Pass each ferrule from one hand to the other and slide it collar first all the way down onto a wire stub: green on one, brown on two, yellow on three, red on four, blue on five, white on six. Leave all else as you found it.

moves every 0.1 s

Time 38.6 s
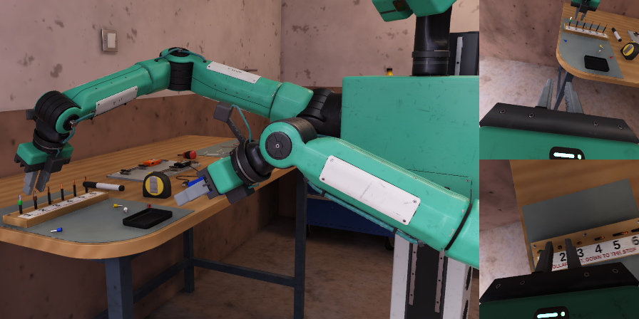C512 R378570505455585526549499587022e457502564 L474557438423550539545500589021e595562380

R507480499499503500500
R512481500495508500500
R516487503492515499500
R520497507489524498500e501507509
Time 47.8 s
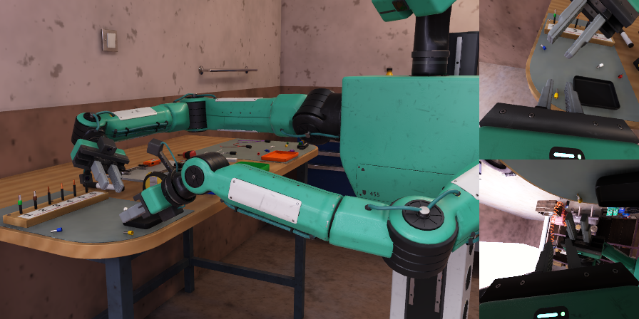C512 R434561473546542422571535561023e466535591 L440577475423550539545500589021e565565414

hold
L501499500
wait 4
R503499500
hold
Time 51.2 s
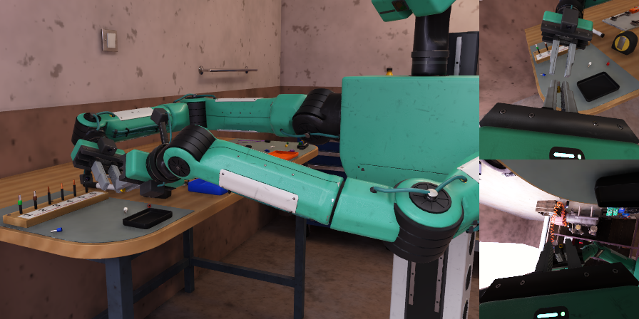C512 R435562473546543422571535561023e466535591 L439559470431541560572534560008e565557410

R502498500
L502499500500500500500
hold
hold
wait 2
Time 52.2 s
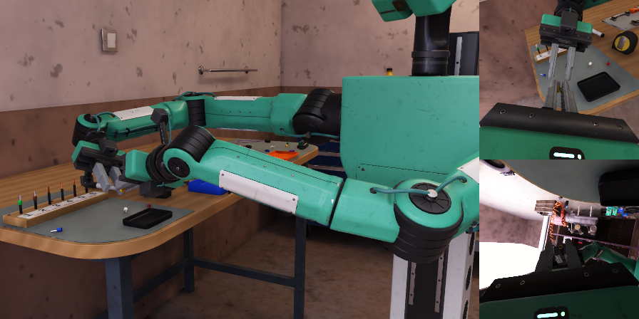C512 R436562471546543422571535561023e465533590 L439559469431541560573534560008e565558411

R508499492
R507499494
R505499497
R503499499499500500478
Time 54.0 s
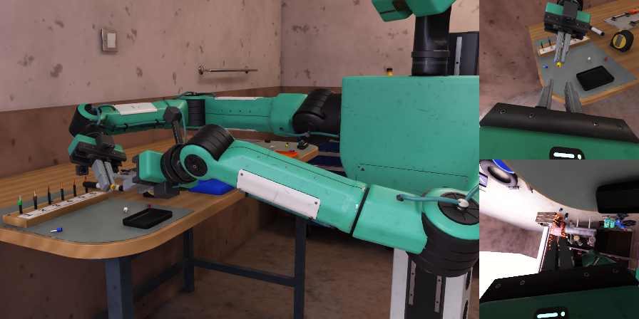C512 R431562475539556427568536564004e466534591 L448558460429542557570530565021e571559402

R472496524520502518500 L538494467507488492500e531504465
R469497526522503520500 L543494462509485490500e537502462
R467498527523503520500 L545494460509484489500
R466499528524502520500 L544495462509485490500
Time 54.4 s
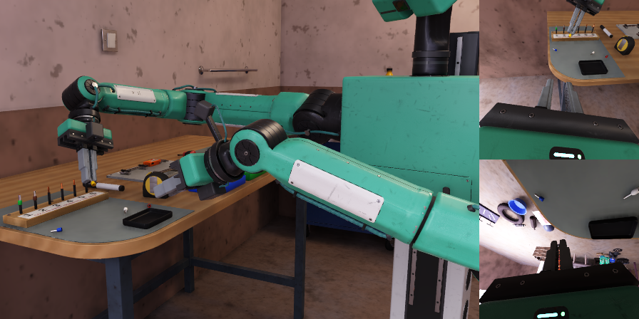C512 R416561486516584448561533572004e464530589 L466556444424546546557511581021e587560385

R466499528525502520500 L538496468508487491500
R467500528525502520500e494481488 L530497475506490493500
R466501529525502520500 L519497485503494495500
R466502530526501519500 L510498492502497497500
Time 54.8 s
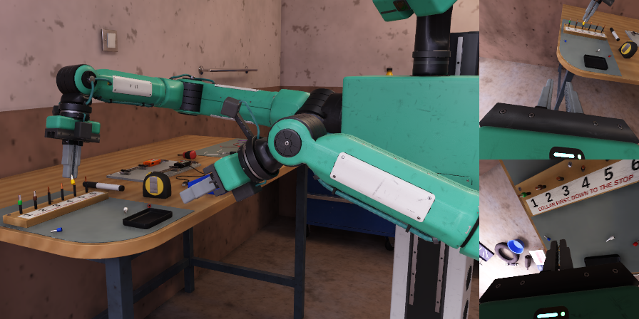C512 R401561498488597481555522581004e462522585 L477555435423550540546500589021e598559377

R466501530526501519500
R467502529525501518500 L502499499500499500500
R471502526523502517500
R475501522521501514500
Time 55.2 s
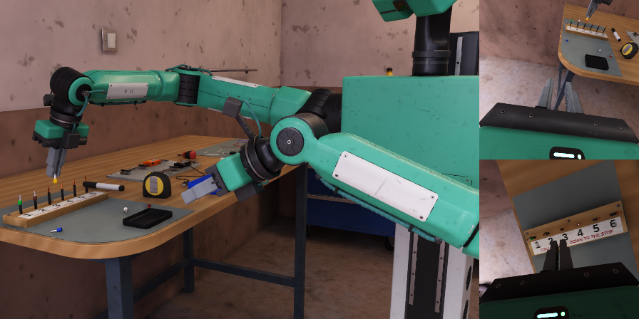C512 R387562510464592515553507584004e461515579 L477555434423550539545500589021e599559376

R482501517516501510500
R489500511510501507500
R495500506505500504500e498499495
hold
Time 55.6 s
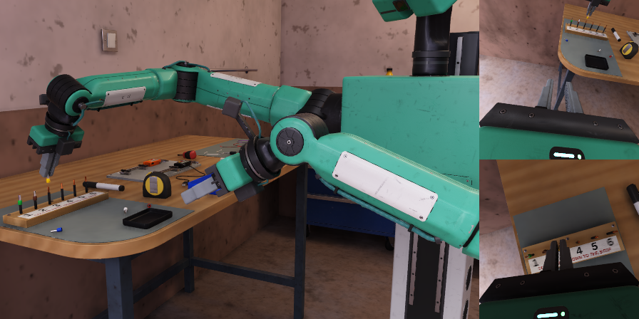C512 R382563514457586527553501585004e460511576 L477555435423550539545500589021e599559376

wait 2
R502499500
R502501500
R501503500501500501500
R501505501
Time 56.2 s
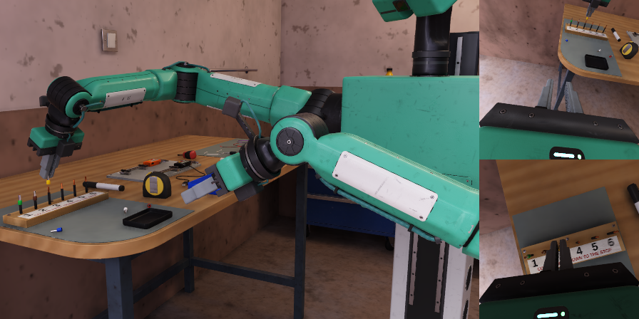C512 R382564514456586527553500585004e459512576 L477555435423550539545500589021e599559376

R501506501
R502508501
R502508501
R501508501
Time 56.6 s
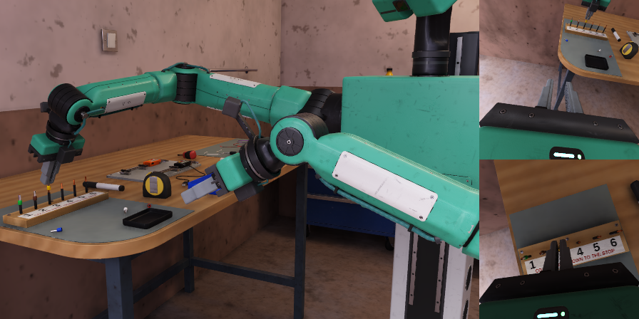C512 R382568514456585527553500585004e459513576 L477555435423550539545500589021e599559376

R501507500
R502506500
R502503500
R502501501
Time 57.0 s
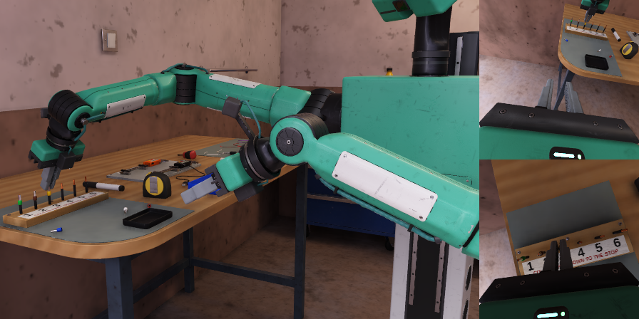C512 R382571514456585527553500585004e459513575 L477555435423550539545500589021e599559376

R502500501
hold
hold
R502499500500500500518
hold
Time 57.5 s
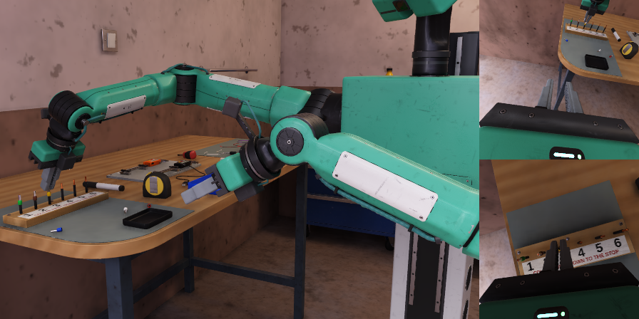C512 R382571514455585527553501585014e459513576 L477555435423550539545500589021e599559376

hold
hold
hold
R502494500
R503490500
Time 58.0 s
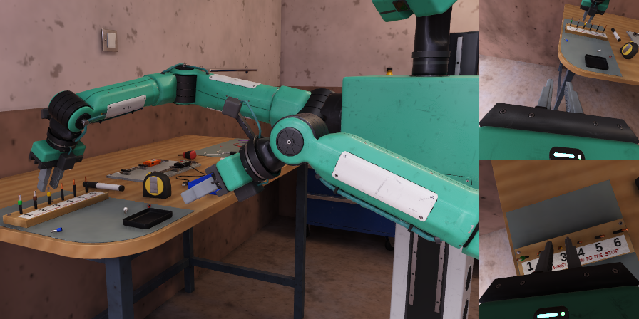C512 R382571514456585527553501585022e459513576 L477555435423550539545500589021e599559376

R508483499499501500500
R513480499499503499500
R523485501499507499500
R534494504500511499500e502509508
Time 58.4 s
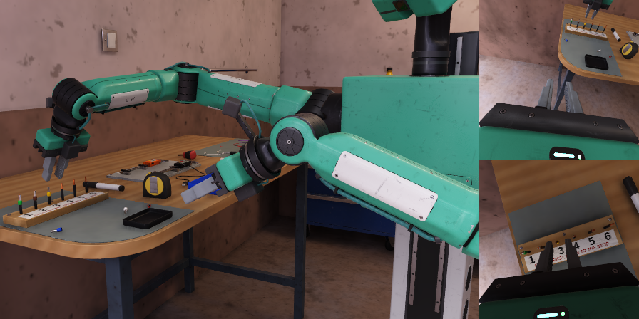C512 R387564514458586528557501582022e460513578 L477555435423550539545500589021e599559376

R547505507499516499500e503516512
R556512509499520498500
R562515510500522498500
R564515510500522499500
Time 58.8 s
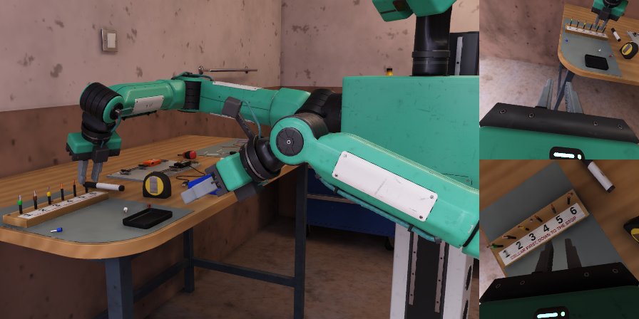C512 R409569517468587537577502564022e462520584 L477555435423550539545500589021e599559376

R563515510501522500500
R560514510501522500500
R550512509502518500500
R539509506502513499500
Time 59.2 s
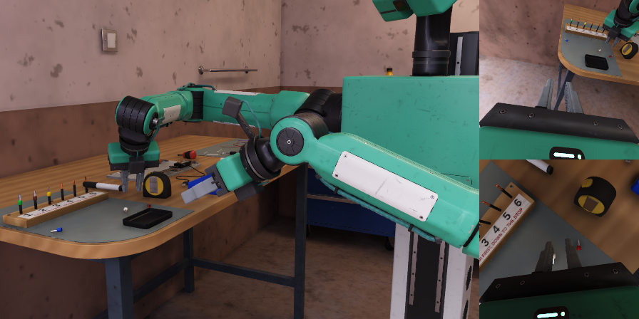C512 R433575521479587545592502539022e464528588 L477555435423550539545500589021e599559376

R528506504501510499500
R518504502501506500500e500495499
R509502502500503500500e500493499 Le498499501
R504499501e500494499
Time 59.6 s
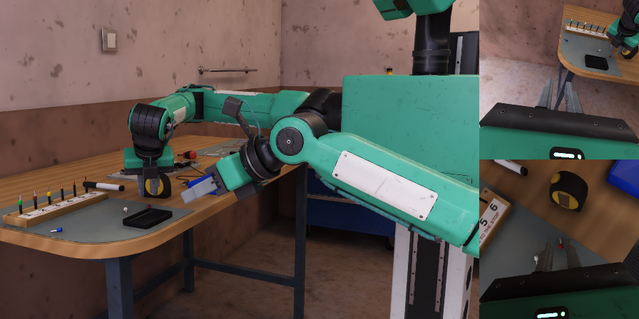C512 R441577522484586548596502529022e464528588 L477555435423550539545500589021e599559376

Re499498498
hold
hold
R501500501
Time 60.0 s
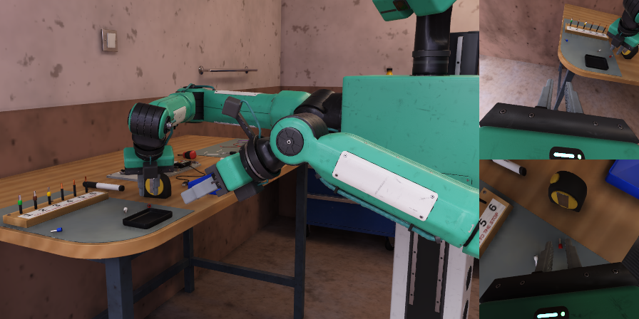C512 R441577522484587547596502529022e464528588 L477555435423550539545500589021e599559376

R501503501
R501507501
R501510501501501500500
R501512501
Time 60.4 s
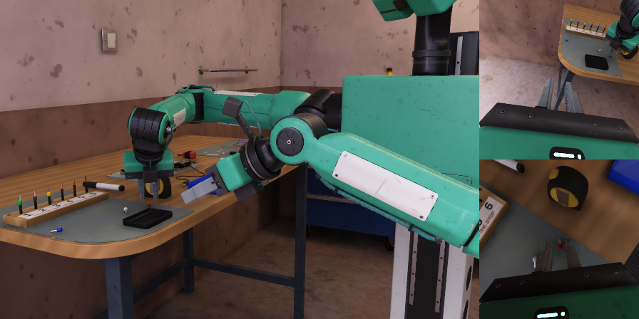C512 R441580522485586548596501529022e464528588 L477555435423550539545500589021e599559376

R501510501
R502509501
R502505501
R501501500500500500484
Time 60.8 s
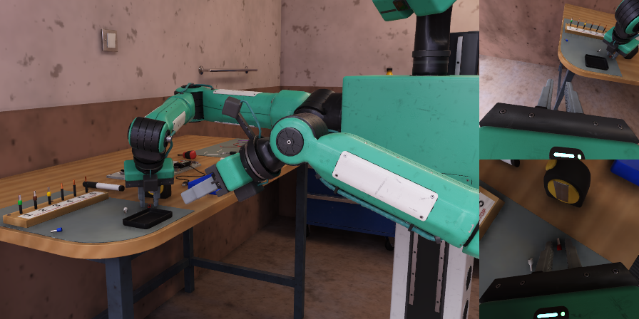C512 R441585523485586548596501528022e464527588 L477555435423550539545500589021e599559376

R501499500
hold
hold
hold
R501496501
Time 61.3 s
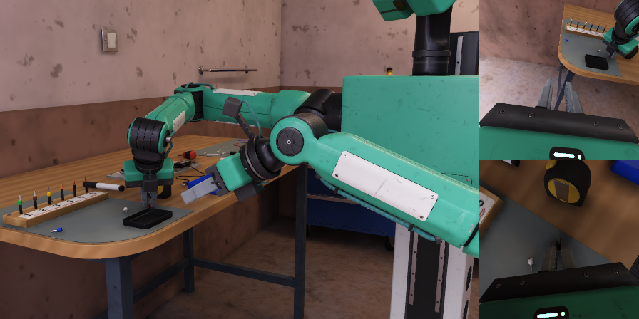C512 R441585522485586548596501528009e464527587 L477555435423550539545500589021e599559376

R501491499500499500500
R501483490499495500500
R501476479498490500500e495459483
R500475466498483500500e495434470
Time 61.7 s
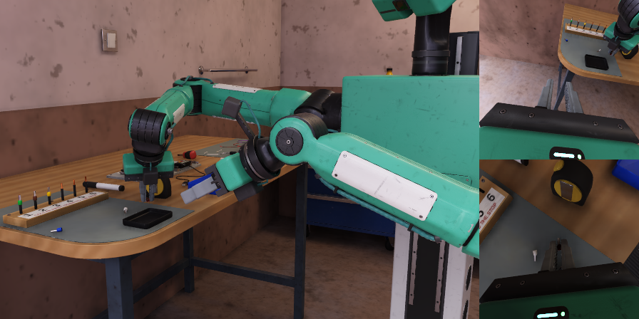C512 R441579518482587546594501535009e463519584 L477555435423550539545500589021e599559376

R500480454498477499500
R500488443498472499500
R500497437498469499500
R500505438499469501500e492475446
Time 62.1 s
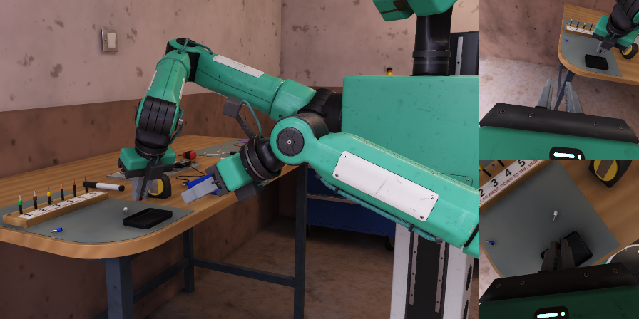C512 R441574496467588535573500568009e460494564 L477555435423550539545500589021e599559376

R501512444500472502500e493486448
R501520456501478501500e493495456
R501524468500484501500
R501519482499491501500
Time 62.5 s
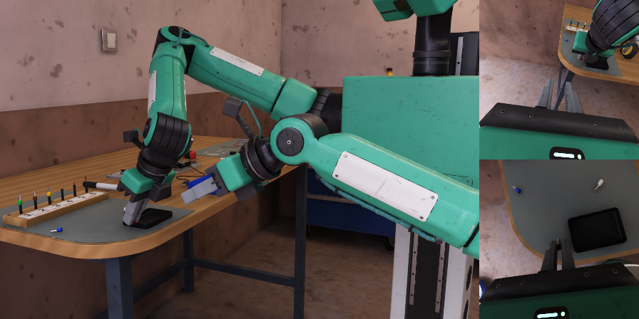C512 R440581476455586524547500588009e458491545 L477555434423550539545500589021e599559376

R501512493499496501500
R501505499
hold
hold
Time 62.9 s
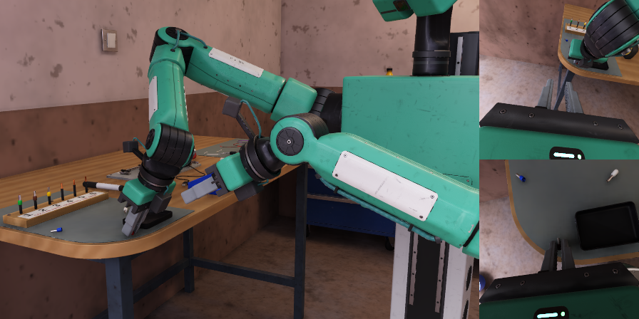C512 R441585474454586522544501590009e457491542 L477555435423550539545500589021e599559376

hold
hold
R501499500500500500514
hold
hold
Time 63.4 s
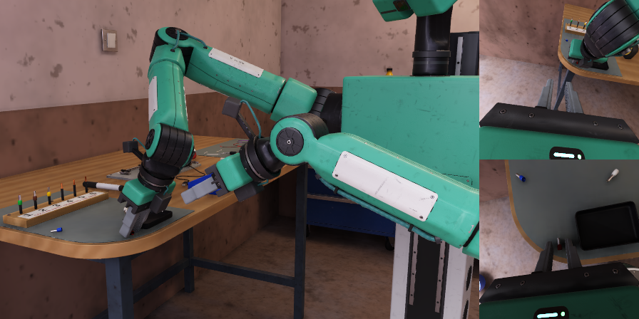C512 R440585474454586522544501590023e457491542 L477555435423550539545500589021e599559376

hold
R501496500
R502492500
R503486499
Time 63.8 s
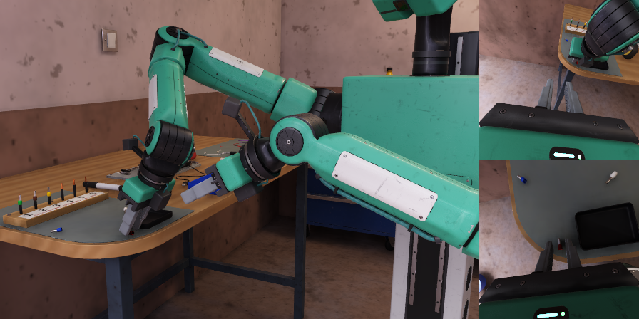C512 R441583474454586522544501590023e457491543 L477555435423550539545500589021e599559376

R505480499498500499500
R504478498494499496500
R501481499489499494500
R499487500484500490500 L501499501
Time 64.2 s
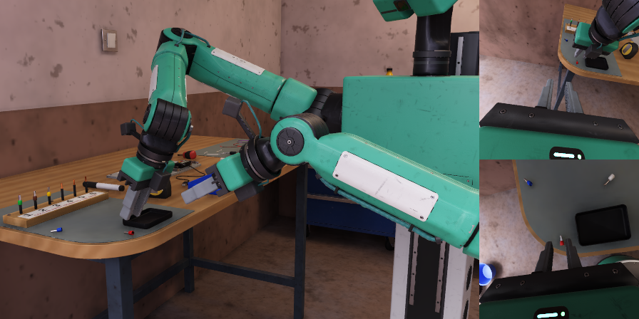C512 R441575473460591511543508590023e458491552 L477555435423550539545500589021e599559376

R497491500480501486500 L500500502
R495493500477501484500 L495502507
R495493500475500483500 L489506513
R496492500475500481500 L481511522
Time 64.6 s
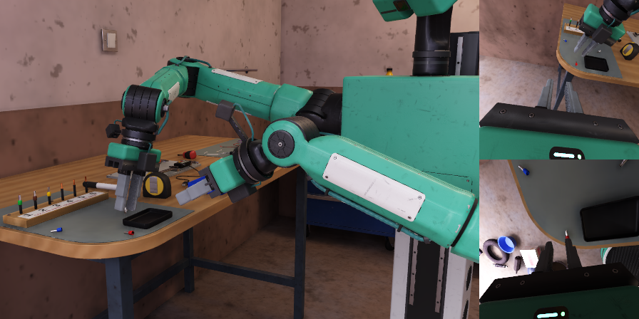C512 R439572473484596478548527584023e460508575 L473557438423550539545500589021e596560378

R496491500476500481500 L474516531
R496490500477500480500 L468520538
R496490501477500479500 L464521541
R497488501477499479500 L463522543
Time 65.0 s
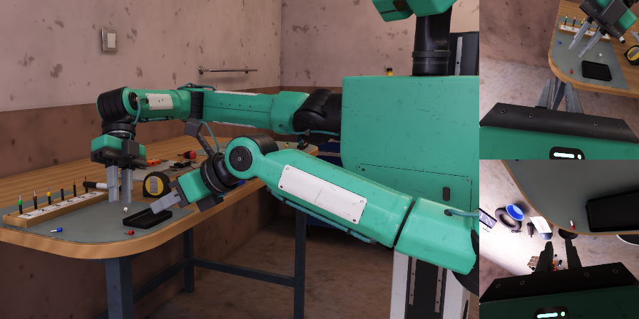C512 R437569473513584447558537573023e464528588 L459566455423550540545499589021e583562390

R497488501478499479500 L463522544
R497487501479498479500 L465520541
R497487502480498479500 L470518535
R497488502483498481500 L477513527
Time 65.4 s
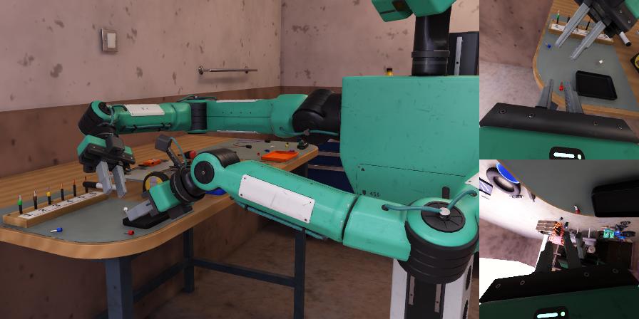C512 R436564473537557427568538563023e467537592 L444575471423550540545499589021e569564407

R498490502487498485500 L485508518
R500492501491498490500 L492504510
R501495500495499494500 L498502504
hold
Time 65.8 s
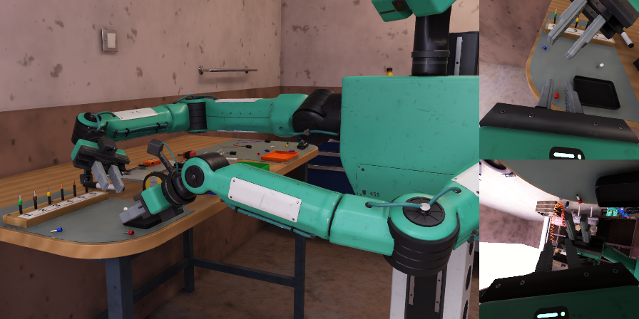C512 R435561473546543422571535561023e466536591 L440577475423550539545500589021e565564413

R502498501499500500500
hold
hold
hold
L501502500
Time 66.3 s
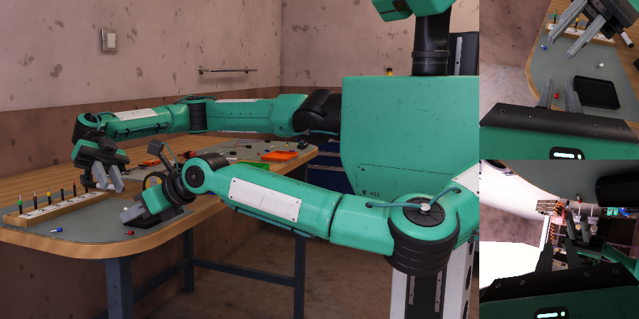C512 R435561473545542422571535560023e466536592 L440577475423550539545500589021e565564413

L501506500500501500500
L502510501
L502512501
L502512500
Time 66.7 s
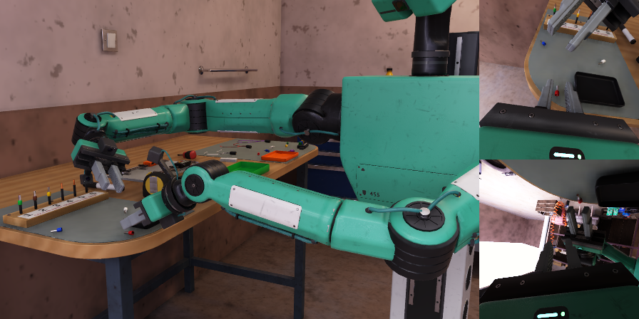C512 R435561473546542422571535561023e466536591 L440581475423550540546500589021e566566413

L501509500
L501505500
L502502501500500500485
L502500500
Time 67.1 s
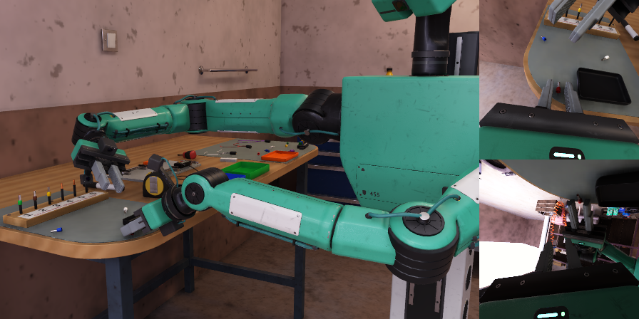C512 R435561473546542422571535561023e466536591 L440584475423550540546500589011e566568414

hold
hold
L501498500
L502495500
L503490499500501501500
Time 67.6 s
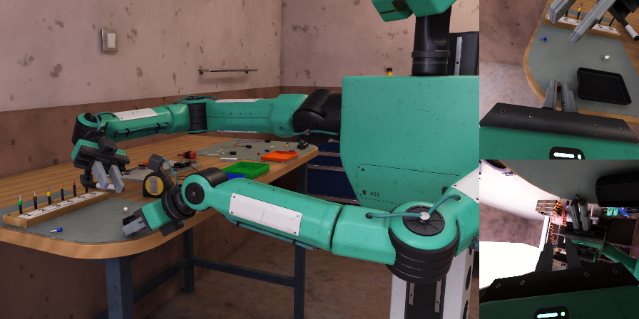C512 R435561473546542422571535561023e466536591 L440584475423550540546500589008e566567414

L507478493498504503500
L510467486496507505500
L512461481494511508500
L510462482491516510500
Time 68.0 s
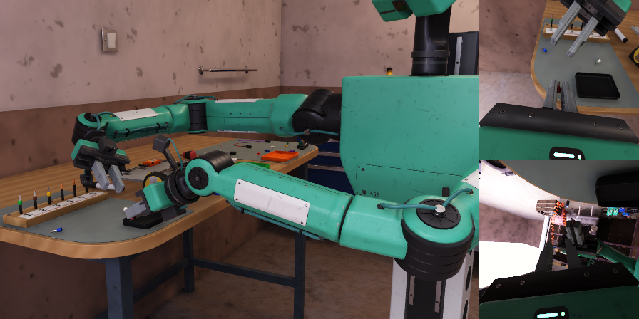C512 R435561473546542422571535561023e466536591 L444572470424547545554508584008e569563407

L503466488490519512500
L496472497490519512500
R501499501 L491481505491515510500
L489489510494511508500
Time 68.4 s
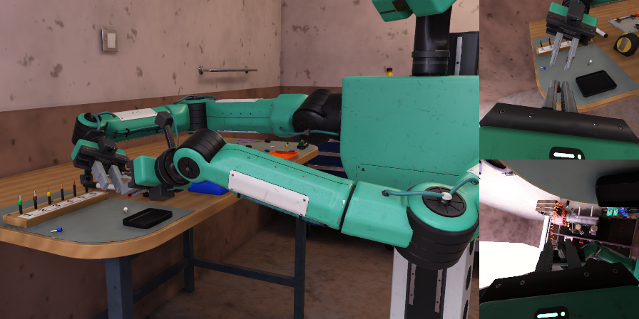C512 R435561473546542422571535561023e466536592 L442561467430542557571529565008e567558407

L492494508497507505500
L497497503
L500498500499500501500
hold
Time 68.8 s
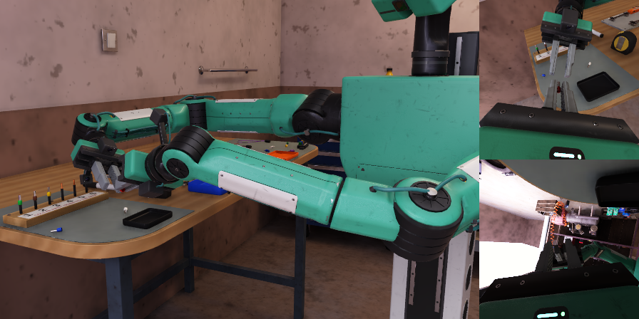C512 R435561473546542422571535561023e466536591 L439559469432541560573534559008e564557411

hold
hold
hold
R504499498
R506499495
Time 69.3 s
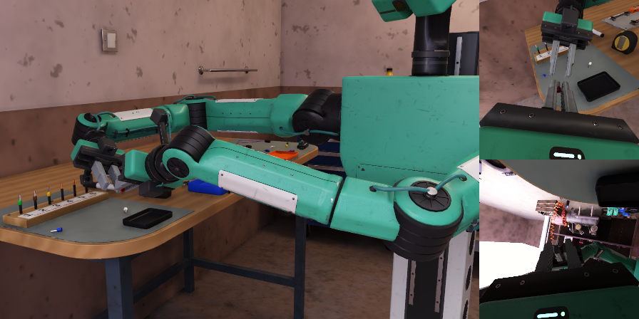C512 R435561473546542422571535561023e466536591 L439559469432541560573534559008e564557411

R507499492500499500500
R508500491
R508500492
R506499494
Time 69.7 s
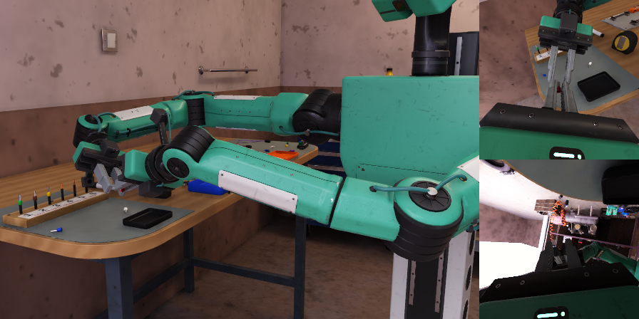C512 R437562469546542422571535561023e465532590 L439559469432541560573534559008e564557411

R504499497
R503499499500499500478
hold
R502498500500500500500
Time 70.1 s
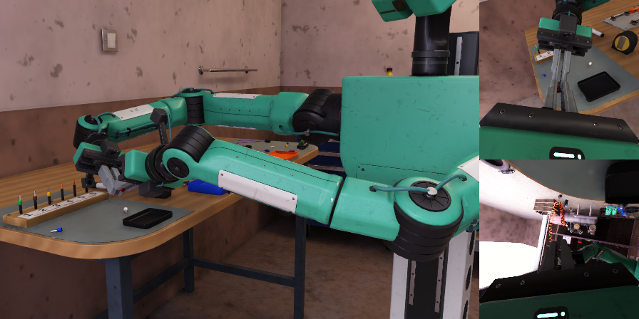C512 R438562468547542423570535562005e464530589 L439559469432541560573534559008e564557411

hold
L502498501500500500513
hold
hold
